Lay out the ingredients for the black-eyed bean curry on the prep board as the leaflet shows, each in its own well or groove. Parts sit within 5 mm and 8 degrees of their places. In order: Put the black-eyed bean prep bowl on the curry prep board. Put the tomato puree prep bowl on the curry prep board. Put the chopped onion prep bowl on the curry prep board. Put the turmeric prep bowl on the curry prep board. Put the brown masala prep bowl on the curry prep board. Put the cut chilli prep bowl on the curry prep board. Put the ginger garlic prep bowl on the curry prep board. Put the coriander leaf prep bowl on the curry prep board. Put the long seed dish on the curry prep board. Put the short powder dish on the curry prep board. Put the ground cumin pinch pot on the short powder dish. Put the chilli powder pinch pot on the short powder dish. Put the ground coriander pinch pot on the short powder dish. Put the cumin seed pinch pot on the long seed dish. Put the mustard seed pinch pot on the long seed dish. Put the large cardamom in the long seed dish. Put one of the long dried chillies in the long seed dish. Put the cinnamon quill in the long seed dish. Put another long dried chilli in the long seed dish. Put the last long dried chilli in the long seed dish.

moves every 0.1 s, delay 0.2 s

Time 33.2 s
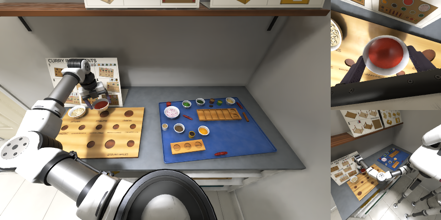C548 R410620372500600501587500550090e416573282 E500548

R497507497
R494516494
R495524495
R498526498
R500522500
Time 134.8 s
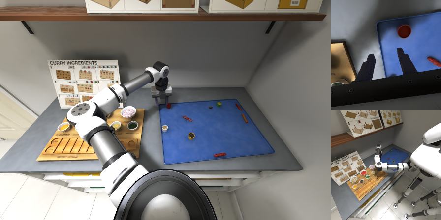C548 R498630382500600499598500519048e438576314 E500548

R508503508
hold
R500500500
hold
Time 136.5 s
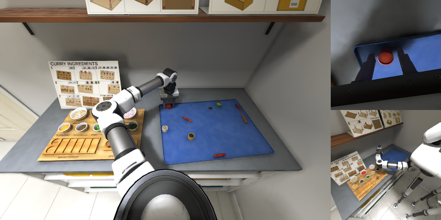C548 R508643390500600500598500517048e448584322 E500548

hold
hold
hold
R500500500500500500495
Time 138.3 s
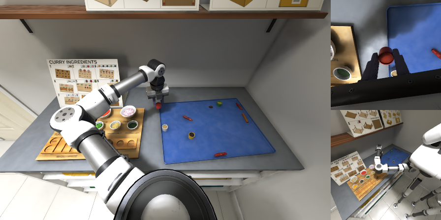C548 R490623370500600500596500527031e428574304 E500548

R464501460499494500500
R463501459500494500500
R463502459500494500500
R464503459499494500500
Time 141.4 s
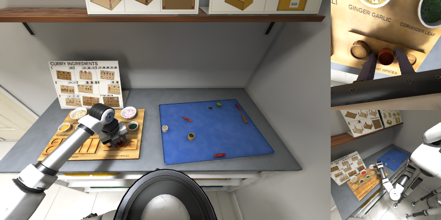C548 R445639320500600500586500551043e411586236 E500548

R502491501500500500505
R505481502e499494507
R517475509500502500500
R531476516500503500500
R542485522500505500500
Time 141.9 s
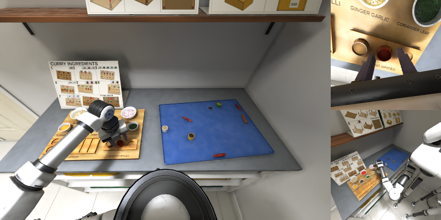C548 R446634321500600500586500551048e411585237 E500548

R548495524500505500500
R551500525500505500500
R551500525500505500500
R551500525500505499500
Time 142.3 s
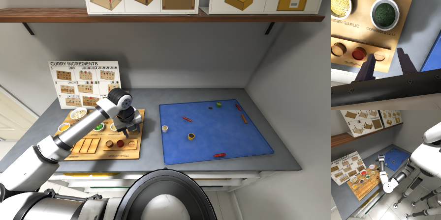C548 R464629330499600500589501545048e410581255 E500548

R550500526500506499500e517501558
R550501526500506500500e521503557
R551500525500505500500e525500555
R551500525501505500500
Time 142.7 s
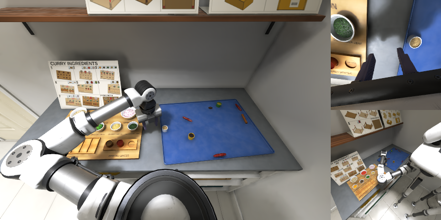C548 R485628340500600499593501538048e415579279 E500548

R550502525501505500500
R550501526500505499500
R551500525500505499500
R551500525501506500500
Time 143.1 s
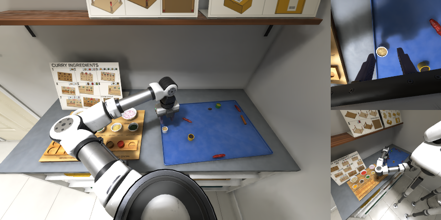C548 R506631350499600499595501531048e427581302 E500548

R550500525501506500500
R550500525500505500500
R550501525500505500500e545501531
R550501525501505499500e547502528
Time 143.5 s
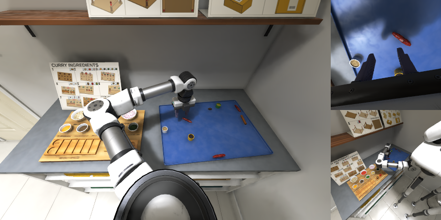C548 R527631361500600499597501524048e444579319 E500548

R550502525501506499500e547501524
R549502525501506500500
R549502525501505500500
R550503525501505500500
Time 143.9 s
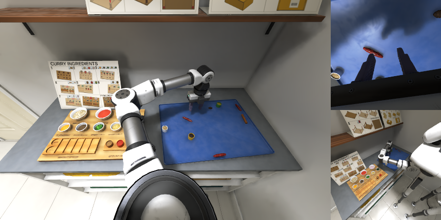C548 R548629371500600499599500516048e464577331 E500548

R550503526500505500500
R549504525500505500500
R548504525501505499500
R547504524501505499500
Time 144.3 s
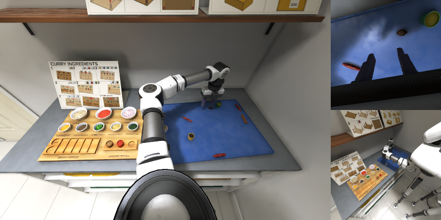C548 R569631381499600499600501509048e487577338 E500548

R543504523501505500500
R533503518501504500500
R522502512501503500500
R510501507
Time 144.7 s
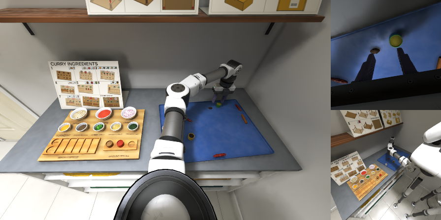C548 R589632390500600499600500502048e512576338 E500548

hold
hold
hold
R501506501
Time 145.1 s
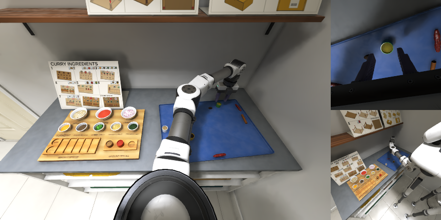C548 R593633393500600500600500500048e522576337 E500548

R502512502
R502519502
R501521501501500499500
R501519500
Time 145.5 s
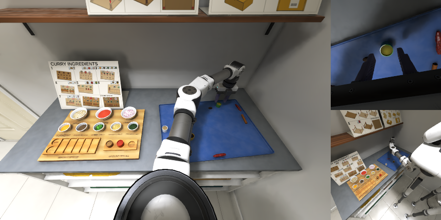C548 R593636393500600500600500500048e523577336 E500548

R500514500
R501507500
hold
hold
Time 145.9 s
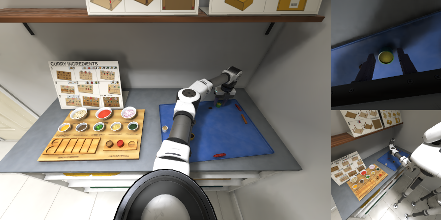C548 R594643393501600501600499500048e523581336 E500548

R500500500500500500480
hold
hold
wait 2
R500500500500500500495
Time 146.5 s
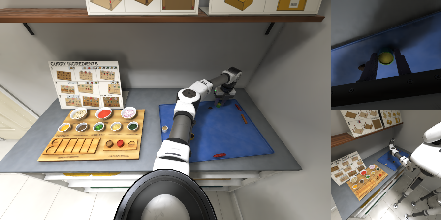C548 R594643393501600501600499500031e523581336 E500548

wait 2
R500490500
R499477499
R493463496
R485458492
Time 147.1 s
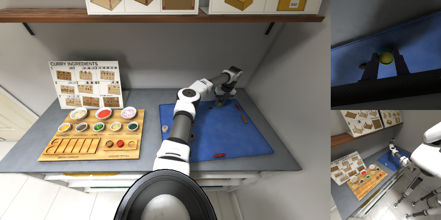C548 R594641393501600501600499500031e523581336 E500548

R470468485
R457484477e440498506
R449495473
R448499472
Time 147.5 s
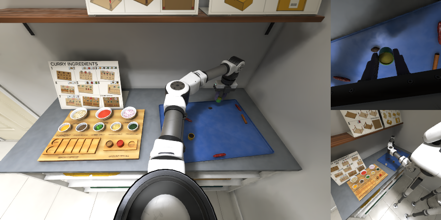C548 R585626389500600501600500500031e512573339 E500548

R449498472
R449500471
R448500472e442506485
R448500472499499500500
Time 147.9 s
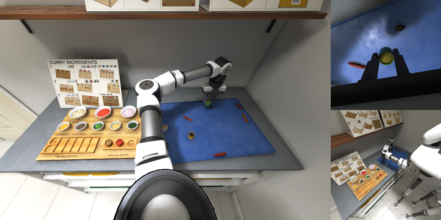C548 R563623377500600501600500500031e485572338 E500548

R449500472
R448502472
R448500472
R448500472
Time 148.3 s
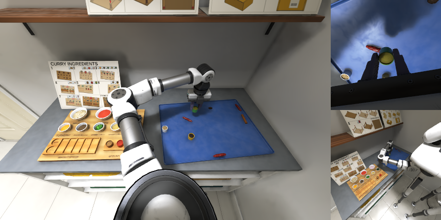C548 R542626365501600501600499501031e461576330 E500548

R448500472499500500500
R448500472
R448501472e458507456
R448501472
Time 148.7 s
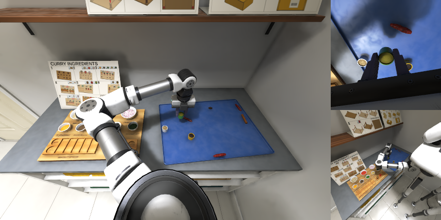C548 R520626354501600501600499501031e441576317 E500548

R448502472
R448502471
R448503471
R448503472
